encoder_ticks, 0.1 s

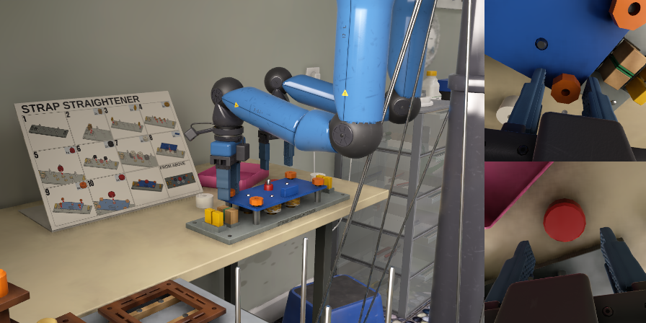R joints -16 -6 112 0 -106 44, 383 -129 63, 0 0 -100, -46 -89 0, 72. L joints -13 -7 112 0 -105 -161, 380 145 55, 0 0 -100, -11 99 0, 42. Torso joints 686. Base. Camera -185 1143 404, 46 -86 -24, -88 -47 0
1866,1979,3324,2048,843,2545,72,1898,1966,3320,2050,857,221,42,686,0,0,2048

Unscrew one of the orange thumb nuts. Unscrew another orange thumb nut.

1813,1949,3411,2047,786,2766,72,1898,1966,3322,2050,857,222,42,686,0,0,2048
